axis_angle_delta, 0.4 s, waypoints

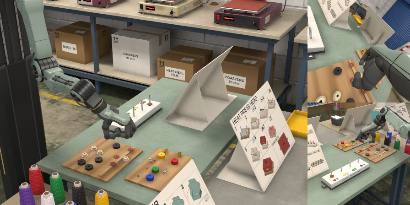R 583 -54 78, 0 0 -100, 78 63 0, 17, tips 22 31 128, 23 82 130, 8 53 90, -14 49 80. Base. Camera 1587 -1248 988, -52 74 -43, 82 57 -2

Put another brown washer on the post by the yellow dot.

position: 2.5 -7.7 -3.2; rotation: -0.48 0.15 0.87 0.7; gripper: 1.7; thumb: 0.0 0.0 0.0; index: 0.0 0.0 0.0; middle: 0.0 0.0 0.0; ring: 0.0 0.0 0.0
base: 0.0 0.0 0.0
